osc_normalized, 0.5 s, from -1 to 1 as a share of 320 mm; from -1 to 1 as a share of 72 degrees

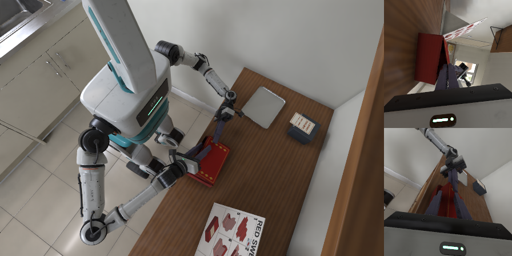R 390 16 881, 23 88 -43, 86 2 50, 38. L 418 72 873, 15 -99 -6, 33 -1 95, 3. Base. Camera 446 -281 1785, -16 36 -92, 87 50 4

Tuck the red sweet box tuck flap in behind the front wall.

[0.000, 0.000, 0.000, 0.000, 0.000, 0.000, 0.41, 0.001, 0.001, -0.002, -0.002, 0.003, 0.005, 0.77, 0.000, 0.000, 0.000]
